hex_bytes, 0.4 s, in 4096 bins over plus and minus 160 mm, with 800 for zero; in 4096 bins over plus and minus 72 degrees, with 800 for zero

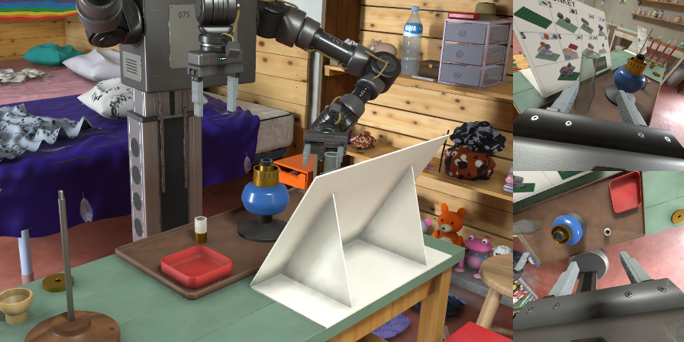R -80 289 1285, -1 100 0, -76 0 -65, 76. L 171 455 1457, -17 21 -96, -98 0 18, 68. Camera 592, 1 32 95, 100 -2 0

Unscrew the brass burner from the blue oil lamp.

9604ADB257F77FF7AD4F25B0B9696A80081E8056E2
